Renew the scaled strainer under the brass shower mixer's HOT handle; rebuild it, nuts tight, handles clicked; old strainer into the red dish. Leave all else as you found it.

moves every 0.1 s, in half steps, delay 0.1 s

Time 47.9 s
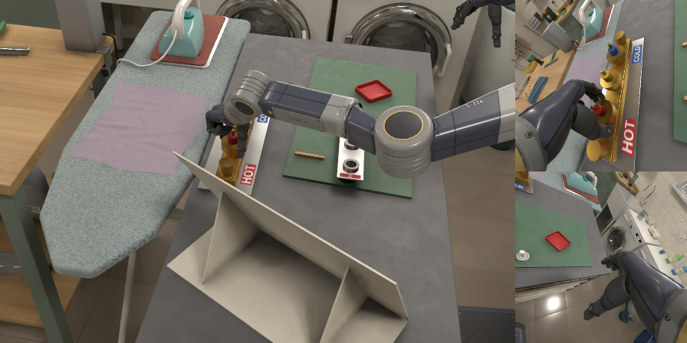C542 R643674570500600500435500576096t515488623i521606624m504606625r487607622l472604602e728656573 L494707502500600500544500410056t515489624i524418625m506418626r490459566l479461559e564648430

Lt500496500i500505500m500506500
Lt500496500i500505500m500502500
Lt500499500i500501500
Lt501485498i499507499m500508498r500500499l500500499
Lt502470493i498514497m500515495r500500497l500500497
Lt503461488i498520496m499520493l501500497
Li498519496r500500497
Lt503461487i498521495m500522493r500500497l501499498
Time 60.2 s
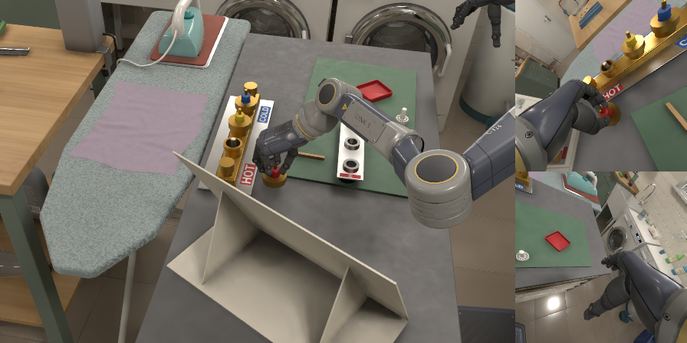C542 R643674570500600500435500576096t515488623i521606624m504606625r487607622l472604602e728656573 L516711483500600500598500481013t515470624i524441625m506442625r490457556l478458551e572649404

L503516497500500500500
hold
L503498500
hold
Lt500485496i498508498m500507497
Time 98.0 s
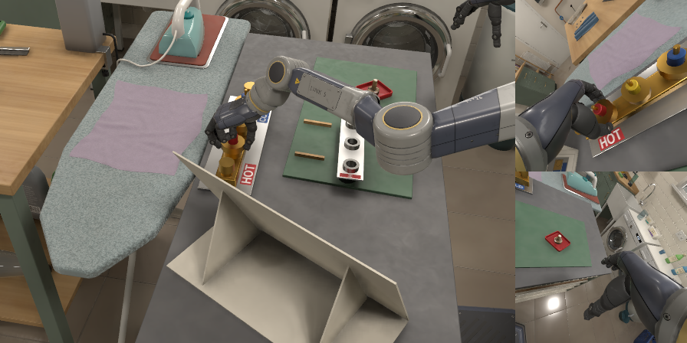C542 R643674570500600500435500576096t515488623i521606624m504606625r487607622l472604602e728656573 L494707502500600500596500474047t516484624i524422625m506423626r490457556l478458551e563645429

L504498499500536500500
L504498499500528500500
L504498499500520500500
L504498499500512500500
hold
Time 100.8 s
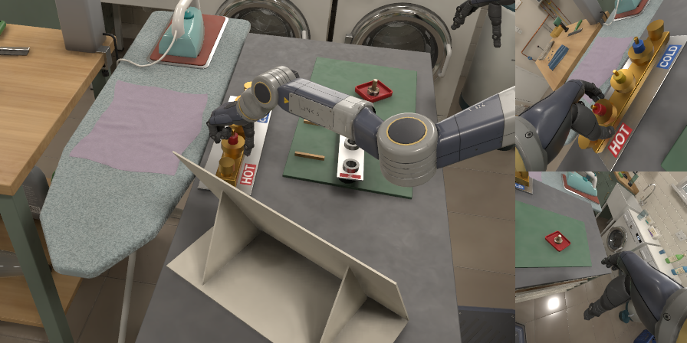C542 R643674570500600500435500576096t515488623i521606624m504606625r487607622l472604602e728656573 L494708501500600500581500441062t516492625i524415626m506414626r490459563l478460557e565648425

L503498500500414500500r500500502l501500501
L503498500499416501500l501500501
L503498500499430501500r500501501
L501498499500452500500
L503498497500478500500
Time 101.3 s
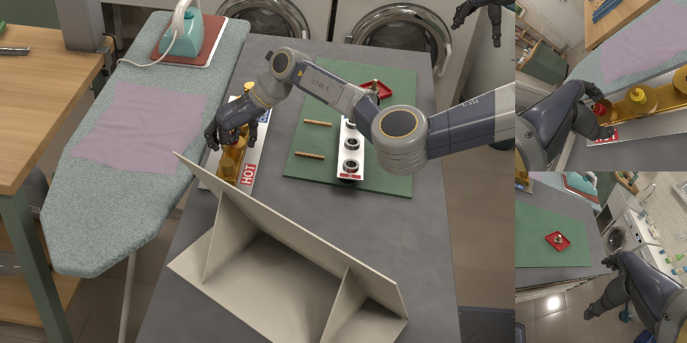C542 R643674570500600500435500576096t515488623i521606624m504606625r487607622l472604602e728656573 L494707502500600500600500509062t516492625i524415626m506414626r490459566l479461559e565651437

L503498497
hold
hold
hold
hold
L504500501
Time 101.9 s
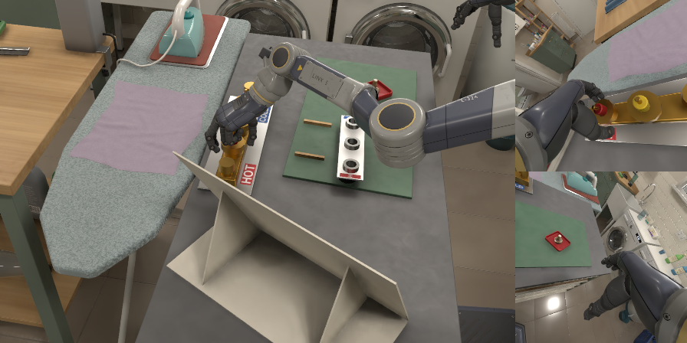C542 R643674570500600500435500576096t515488623i521606624m504606625r487607622l472604602e728656573 L494707502500600500598500519062t516492625i524415626m506414626r490460566l479461559e565651440

hold
hold
hold
Lt499496500i500504500m501505500
hold
Lt500496500i500504500m500506499
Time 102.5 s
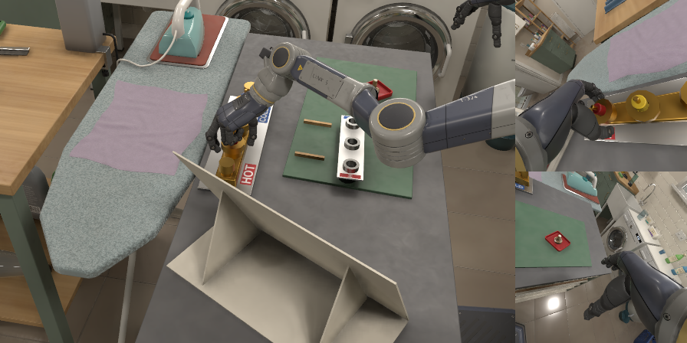C542 R643674570500600500435500576096t515488623i521606624m504606625r487607622l472604602e728656573 L494708502500600500598500519058t515490625i524417626m506417626r490460566l479461559e565651440

L501498499t500496500i500505500m500506499
Lt500496500i500505500m500506500
Lt500496500i500505500m500499500
Lt500498500i500501500m500501500
Lt501492499i500504499m500505498r500499498l500500499
Lt501485498i499507499m500509498r500500497l500500497
L503498500500502500500t501483498i499509499m500509498r500500497
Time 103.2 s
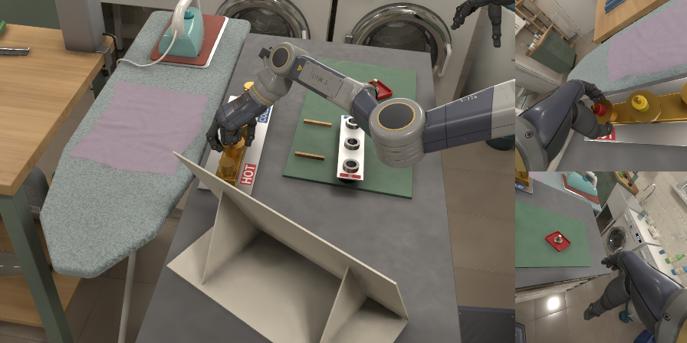C542 R643674570500600500435500576096t515488623i521606624m504606625r487607622l472604602e728656573 L494708502500600500598500519049t515485625i524422626m506421625r490460565l479461559e565651440

L503498500500518500500t501483497i499510499m500511498r500500497l501500497
L504498499500534500500r500500497
L504498499500538500500t500483497r500500497l501499498e500502469
L503498500500536500500t497483497r500500497l500500498
L504498501500530500500
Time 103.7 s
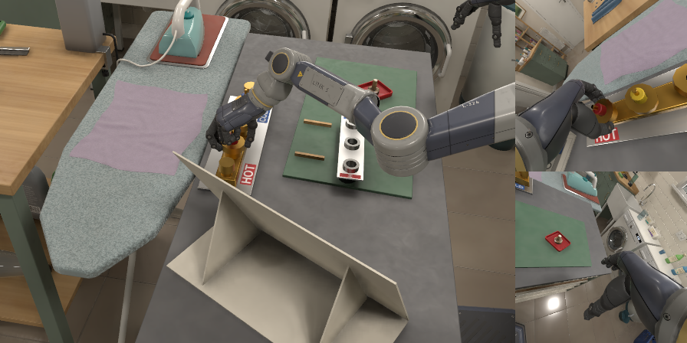C542 R643674570500600500435500576096t515488623i521606624m504606625r487607622l472604602e728656573 L494708502500600500600500500047t518484625i523422626m506423625r490460561l479460555e565652435

L503496503501522501500t495483497m500509498r500499497l500500498
L504496504501514501500
hold
Li500511498r499499499l500499499
hold
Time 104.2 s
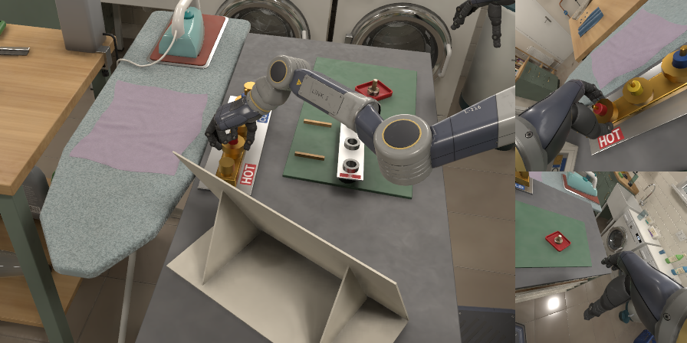C542 R643674570500600500435500576096t515488623i521606624m504606625r487607622l472604602e728656573 L494708501499600500599500483046t516484624i523422626m505424625r490459557l479460552e565653431

Lt498487498i500508499m501506499
Lt499496500i500503500m500502500r501500500
L506498503501500499500t500501500i500499500m500499500l500501501
Lt500502500i500498500m500498500
Lt500503500i499497500m500497500
L504498501t500504500i499496500m500497500
L503494500t500509500i500491500m501490499r499501504l501501503
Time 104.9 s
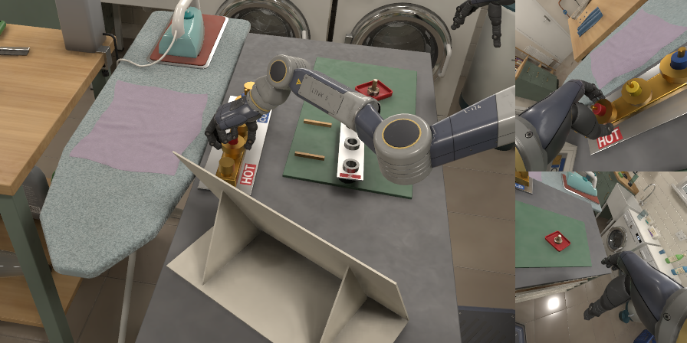C542 R643674570500600500435500576096t515488623i521606624m504606625r487607622l472604602e728656573 L494708502500600500599500483051t516486625i524419626m505421626r491459557l478460552e565653431

L501472499t499507500i501493500m501489499
L501446499m501494500r499499505
L503430497r500500505l500500502e489464497
L509428497m500502500
L530442499r500501503l500500502
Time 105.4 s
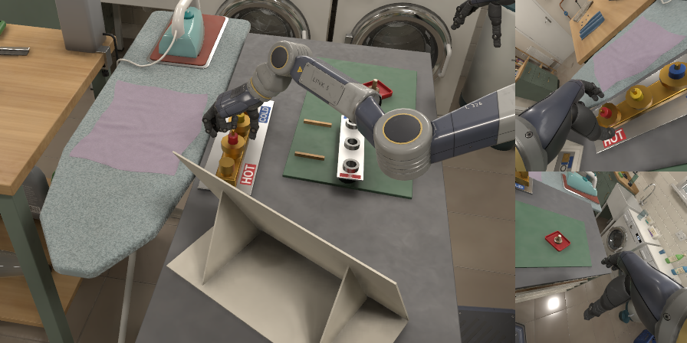C542 R643674570500600500435500576096t515488623i521606624m504606625r487607622l472604602e728656573 L494698502500600500599500483069t515494625i524411626m506410625r490459563l479461556e564648430

L558464505499500501500
L592496509l501500502
L620522509500502503500e512526469
L633534511e515532475
L636534511l500500501e514536489
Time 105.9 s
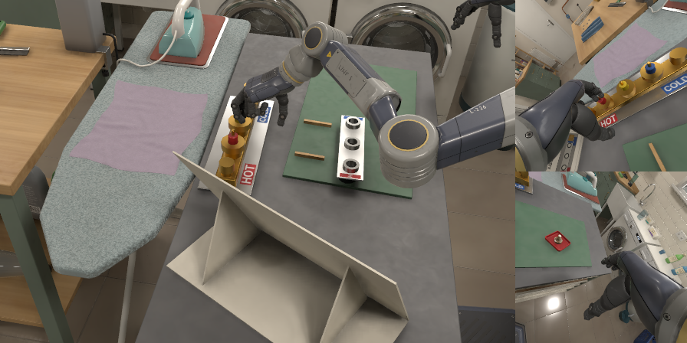C542 R643674570500600500435500576096t515488623i521606624m504606625r487607622l472604602e728656573 L513692504498600500598502482068t515495625i524411626m506412625r490460566l479461559e565649424

L636534513500500500500e513536502
L636536513e511536511
L633536513500502503500e512536521
L624534510e511534528
L596528507e508528528
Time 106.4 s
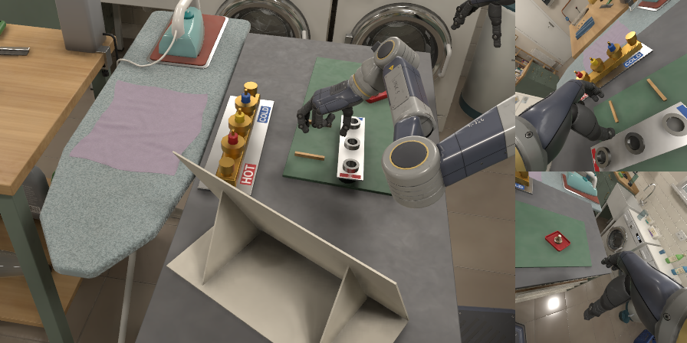C542 R643674570500600500435500576096t515488623i521606624m504606625r487607622l472604602e728656573 L549702507496600501598504482068t515495625i524411626m506412625r490460566l479461559e569659424

L562520504e507520521
L530512502
hold
hold
hold
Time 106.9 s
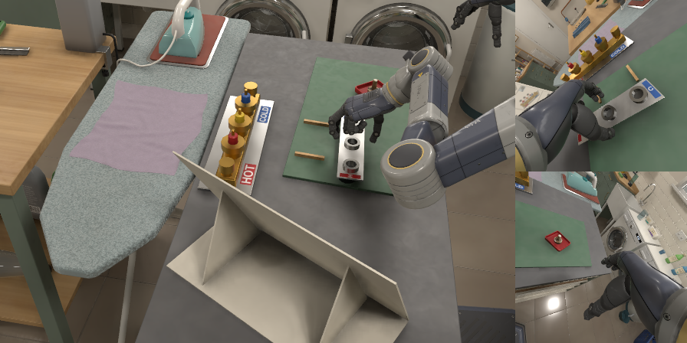C542 R643674570500600500435500576096t515488623i521606624m504606625r487607622l472604602e728656573 L563706509496600501598504481068t515495625i524411626m506412625r490460566l479461559e570663428

hold
hold
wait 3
L497512500
L496522501500498500500
L499524499
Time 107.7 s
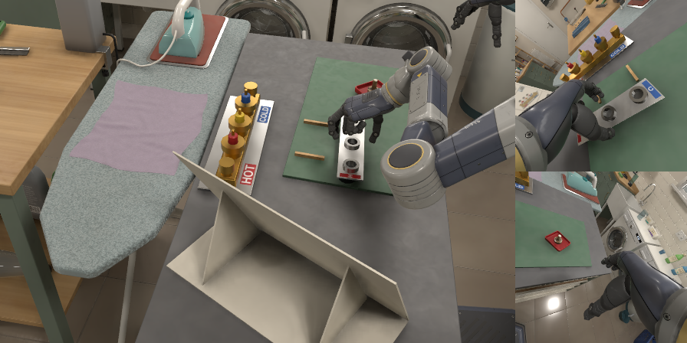C542 R643674570500600500435500576096t515488623i521606624m504606625r487607622l472604602e728656573 L563707509496600500598504481068t515495625i524411626m506412625r490460566l479461559e571664428

L501522499
L501520499
L501518499
L500510497
hold
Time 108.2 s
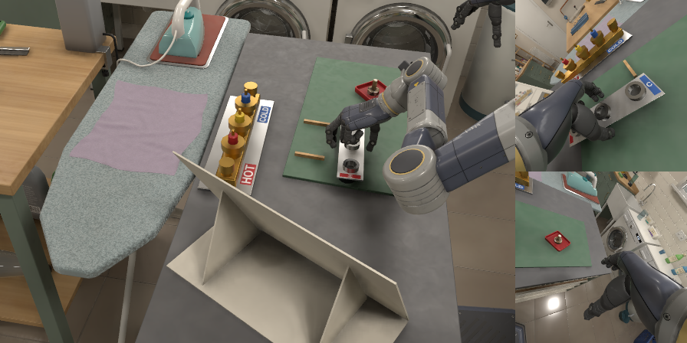C542 R643674570500600500435500576096t515488623i521606624m504606625r487607622l472604602e728656573 L563714509496600500598504482068t515495625i524411626m506412625r490460566l479461559e572666427

L501500499
hold
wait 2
L504500499
hold
L501500499
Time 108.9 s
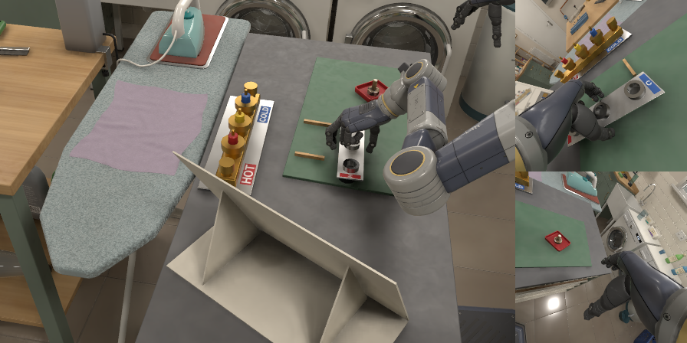C542 R643674570500600500435500576096t515488623i521606624m504606625r487607622l472604602e728656573 L563714509496600500598504482068t515495625i524411626m506412625r490460566l479461559e573667427

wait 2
Lt500497500i500503500m500504500
Lt500496500i500504500m500505500
Li500504500m500505500
Lt500496500i500504500m500505500
Li500504500m500505500
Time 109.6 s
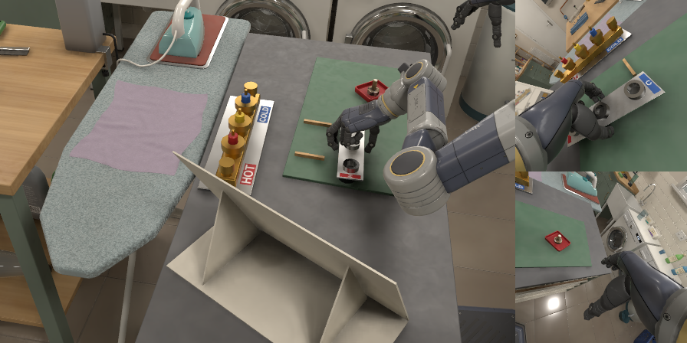C542 R643674570500600500435500576096t515488623i521606624m504606625r487607622l472604602e728656573 L563715509496600500598504482060t515491625i524415626m506417625r490460566l479461559e573667427

Lt500496500i500504500m500505500
Lt500501500i500505500m500499500
Li500505500
Lt500498500i500501500m500502500
Lt500491499i499501499m500505499r500500499l500499499
Lt500487499i499503499m500507499r500500497l501500497
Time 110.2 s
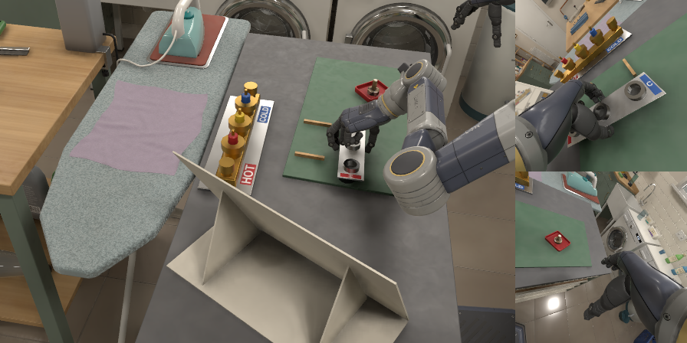C542 R643674570500600500435500576096t515488623i521606624m504606625r487607622l472604602e728656573 L563715509496600500598504482056t515491625i524420626m506419625r490460566l479461559e573667427

L501496499i499505500l501499497
L501484499t501488499i500507500m500507499r500500497e493490504
L501468499r500500497l501499498e489484505
L501456499l500500498e490484507
L501448499r500500497l500500498e490482507
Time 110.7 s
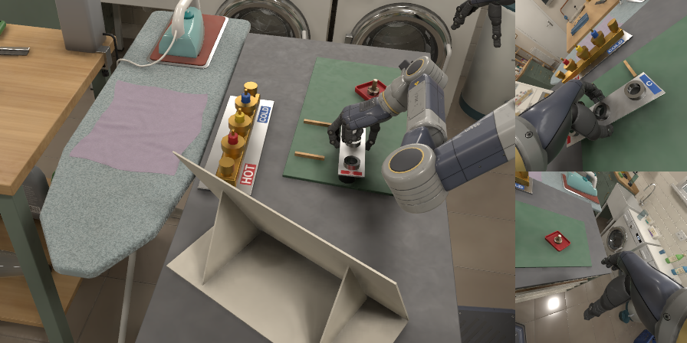C542 R643674570500600500435500576096t515488623i521606624m504606625r487607622l472604602e728656573 L563712509496600500598504482053t515488624i524420626m506420625r490460562l479460556e571665428

L503446500e489482508
L501448499t500488499r500499497l500499498e487480510
L496446499e487478510
L484444501e487474510
L452458508r500499499l500499498e489474503
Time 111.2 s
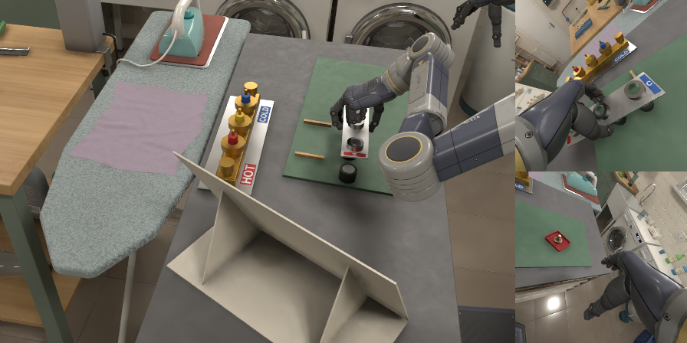C542 R643674570500600500435500576096t515488623i521606624m504606625r487607622l472604602e728656573 L562698509496600500598504482053t515488624i524421626m506421625r490459558l478459553e568660429

L418476516e489474497
L395488518e490476498
L387494521r499499499e491480506
L385496522e491480514
L387494521501502501500e491480522
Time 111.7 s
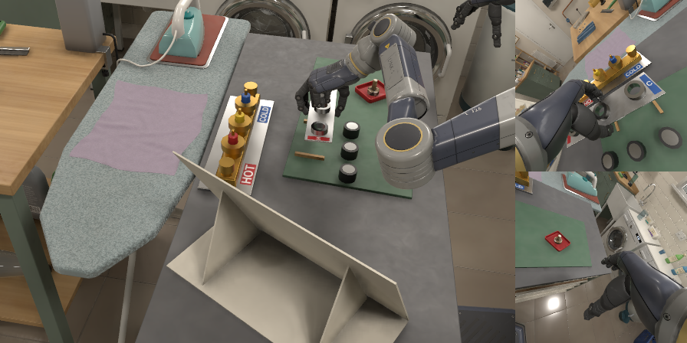C542 R643674570500600500435500576096t515488623i521606624m504606625r487607622l472604602e728656573 L540692513497600500598503482053t515488624i524421626m506421625r490458557l478458551e566653430

L387494521e492480530
L387496521e492478541
L388496519e495478549
L398498518e498480555
L428510514e504490544
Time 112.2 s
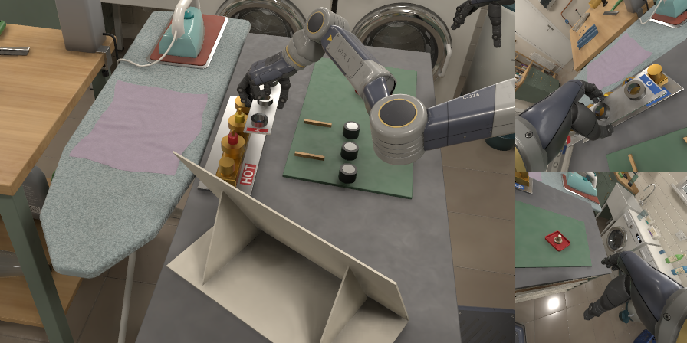C542 R643674570500600500435500576096t515488623i521606624m504606625r487607622l472604602e728656573 L508691519497600500598503481053t515488624i524421626m506421625r490458556l478458551e563647440

L462522506e504502530
L487518501e503502514
L499506499e503504506
Le501500504
hold
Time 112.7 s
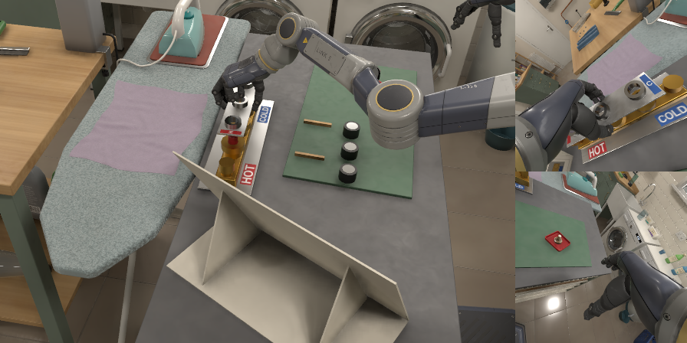C542 R643674570500600500435500576096t515488623i521606624m504606625r487607622l472604602e728656573 L497695521496600500598504481053t515488624i524421626m506421625r490458556l478458551e564646446

hold
L501506499
L501516499
L503520500
L503518500
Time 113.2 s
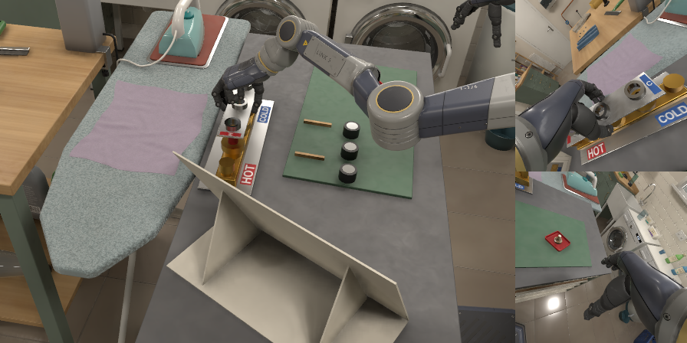C542 R643674570500600500435500576096t515488623i521606624m504606625r487607622l472604602e728656573 L497697522496600500598504481053t515488624i524421626m506421625r490458556l478458551e564647446

L501516499
L503516497
L503516497
L501514499
L503514500
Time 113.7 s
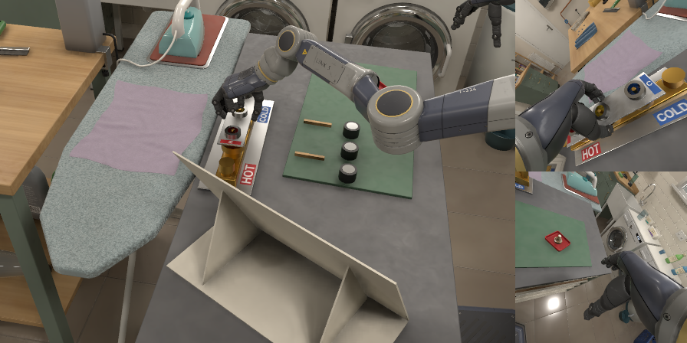C542 R643674570500600500435500576096t515488623i521606624m504606625r487607622l472604602e728656573 L497702522496600500598504481053t515488624i524421626m506421625r490458556l478458551e565650447

L504514499
hold
hold
L501498499
hold
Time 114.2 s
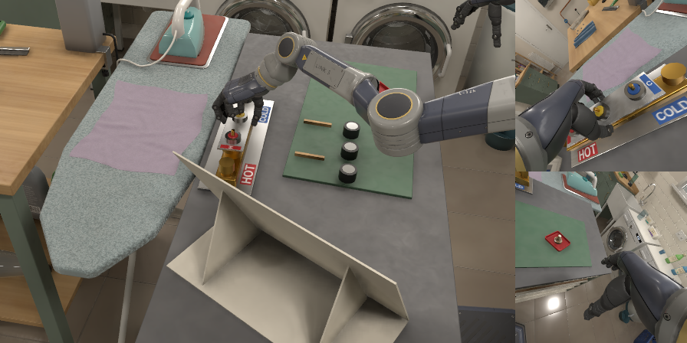C542 R643674570500600500435500576096t515488623i521606624m504606625r487607622l472604602e728656573 L497706522496600500598504481053t515488624i524421626m506421625r490458556l478458551e565651447

Lt502488499r500499500
hold
Lt501491500i499504500m500505499
Lt499497500i500501500m500501500r500501500
Lt499501500i500499500m500499500
Lt499502500i500498500m500497500
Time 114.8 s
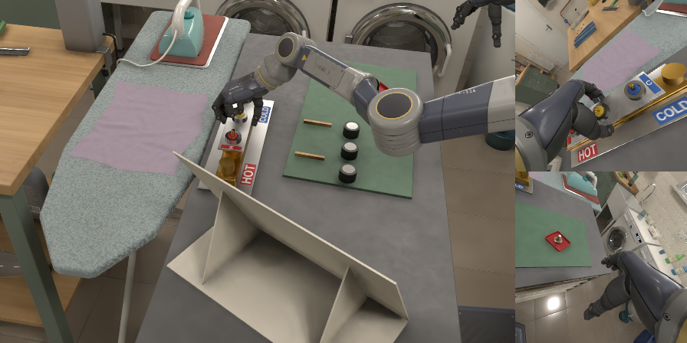C542 R643674570500600500435500576096t515488623i521606624m504606625r487607622l472604602e728656573 L497706522496600500598504481054t516489625i524420626m506421625r490457556l478458551e565651447

Lt500503500i500497500m500496500
Lt500504500i500495500m500495500
L503492497t500504500i500494500m500495500r500502503l500501501
L503472497t500502500r500501506l501502505
L501448499r500501505l500501504
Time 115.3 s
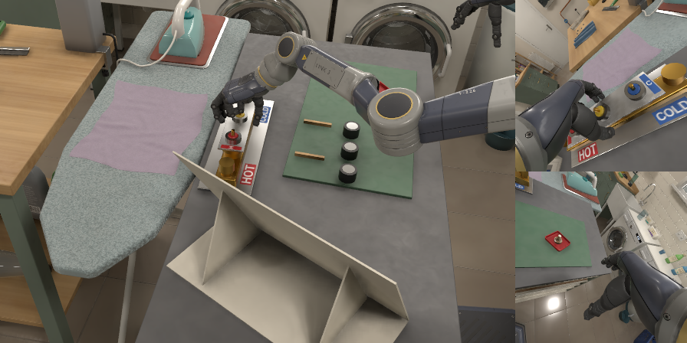C542 R643674570500600500435500576096t515488623i521606624m504606625r487607622l472604602e728656573 L497705522496600500598504481065t515494625i524414626m506414626r490459557l478459551e565651447

L503430497l501501505
L510428493t500499500r500500502l501501504e489464491
L529448483r500500502l501501504
L556476471r500500502l500500502
L584508455r500500502l500500501
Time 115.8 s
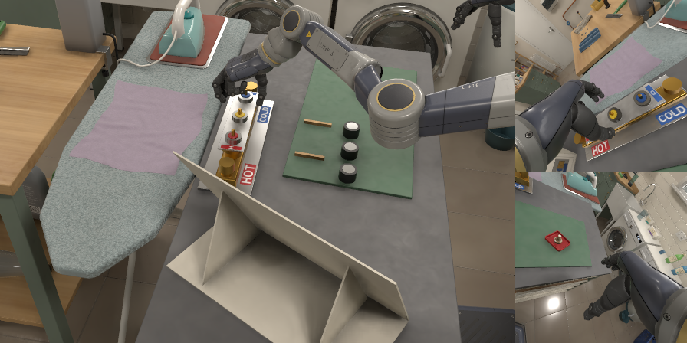C542 R643674570500600500435500576096t515488623i521606624m504606625r487607622l472604602e728656573 L500690520496600501598504481066t515494625i524412626m506413626r490460563l479461558e563645443

L606530442500500497500r500500502e513540421
L616542438499500496500e520544423
L616542438499500496500e527546430
L617542440499500496500e531544434
L617544440499500496500e535542438
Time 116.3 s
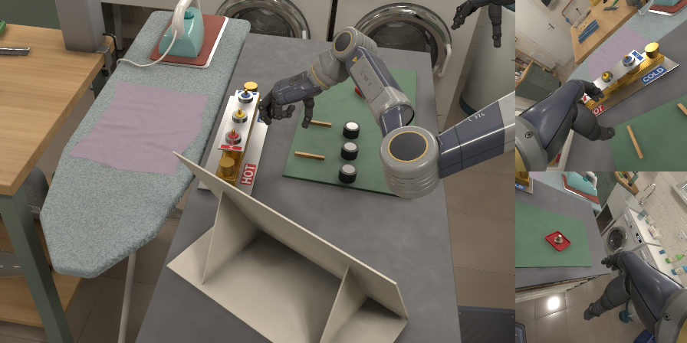C542 R643674570500600500435500576096t515488623i521606624m504606625r487607622l472604602e728656573 L527697506497600501598503481066t515494625i524412626m506413626r490460566l479461559e567655422

L616544438e541542441
L608540442499500496500e542538448
L587530455e533528462
L560522470
L530512485
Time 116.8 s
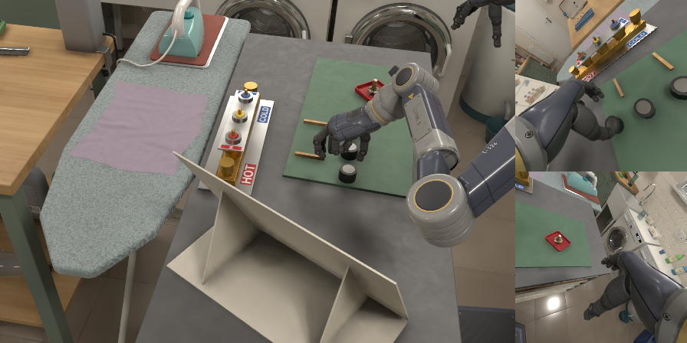C542 R643674570500600500435500576096t515488623i521606624m504606625r487607622l472604602e728656573 L555707491499600501598501481066t515494625i524412626m506413626r490460566l479461559e578665407

hold
hold
hold
L501510499t500496500i500503500m500505500
L501522499
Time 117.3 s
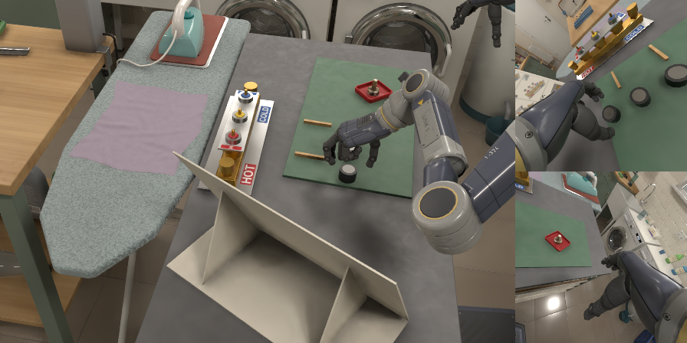C542 R643674570500600500435500576096t515488623i521606624m504606625r487607622l472604602e728656573 L559709489499600500598501481066t515494625i524412626m506413626r490460566l479461559e579666406

L501528499t500496500i500503500m500505500
L500526500t499496500i500504500m500505500
L500526500i500504500m500505500
L501524499t500496500i500504500m500505500
Lt500496500i500505500m500505500
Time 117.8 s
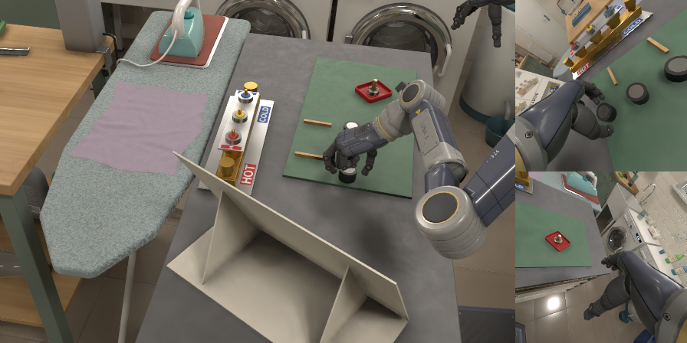C542 R643674570500600500435500576096t515488623i521606624m504606625r487607622l472604602e728656573 L558716489499600500598500481053t515488625i524418626m506421626r490460566l479461559e582669405

L501502499t500496500i500505500m500505500
Lt500496500i500505500m500506500
Lt500496500i500506500m500506500
Lt500495500i500506500m500506500
Lt500495500i500506500m500506500
